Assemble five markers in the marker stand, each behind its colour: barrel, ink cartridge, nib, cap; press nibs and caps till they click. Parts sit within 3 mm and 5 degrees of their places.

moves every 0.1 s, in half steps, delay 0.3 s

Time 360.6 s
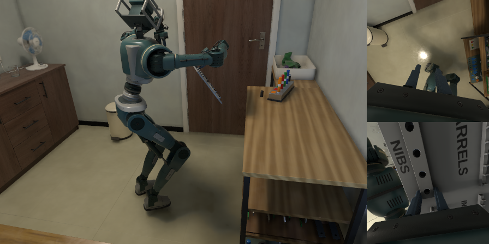C527 R510622684418556486555583509030e538592614 L449608771507600506573499432036e384588781

B490523583
B491522582
B492521579
B492520576
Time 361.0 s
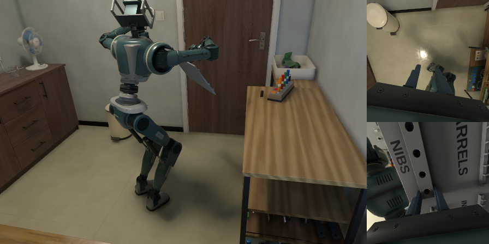C527 R488622714426556463550583525030e533592659 L405608780505600508589499455036e336588770

B492520573
B492519569
B493517564
B494516558
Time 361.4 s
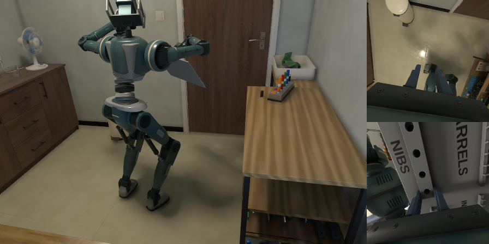C527 R465622733436556447543583536030e521592690 L369608778503600509597499477036e303588752

B495514552
B495513546
B496511540
B497509532
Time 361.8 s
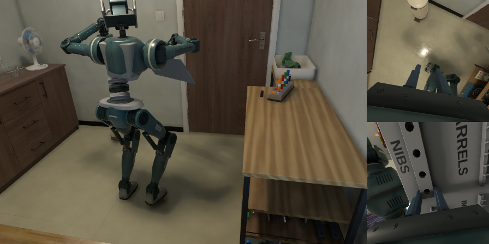C527 R446622743446556438537583542030e511592707 L344608772502600510600499493036e286588738

B498506524
B499504517
B499503509
hold
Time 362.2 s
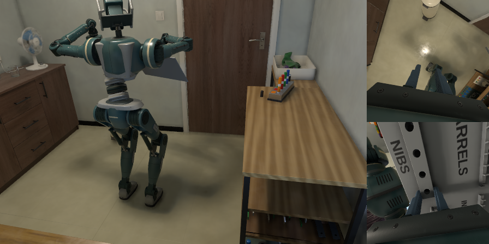C527 R432622748453556432532583546030e499592721 L327608765501600510600499504036e273588724

hold
hold
hold
hold
